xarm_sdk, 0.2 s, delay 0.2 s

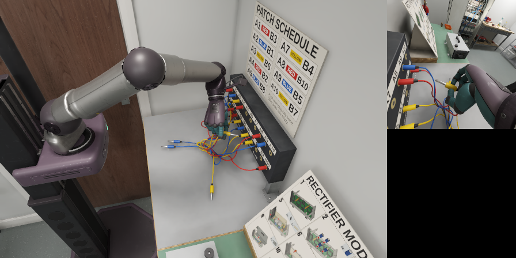R 592 -51 202, 27 -19 -94, -52 -85 2, 2, tips 18 34 106, 18 58 108, 7 45 62, -10 43 56, -22 42 51. Base. Camera 346 -642 836, 15 71 -69, 98 -22 -1
arm.set_servo_cartesian([591.6, -51.1, 202.1, 178.8, -19.3, -31.1])
arm.set_gripper_position(19)
arm.move_thumb(17.8, 34.3, 105.8)
arm.move_index(18.3, 57.7, 107.8)
arm.move_middle(6.7, 45.2, 62.4)
arm.move_ring(-10.0, 43.1, 55.5)
arm.move_little(-21.8, 41.6, 51.2)
base.move(0.0, 0.0, 0.0)

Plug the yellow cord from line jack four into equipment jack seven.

arm.set_servo_cartesian([630.9, -41.0, 214.5, 176.9, -19.8, -3.8])
arm.set_gripper_position(0)
arm.move_thumb(18.8, 42.2, 102.8)
arm.move_index(19.6, 49.8, 103.2)
arm.move_middle(6.7, 45.2, 62.3)
arm.move_ring(-10.1, 43.4, 55.3)
arm.move_little(-21.2, 41.0, 51.2)
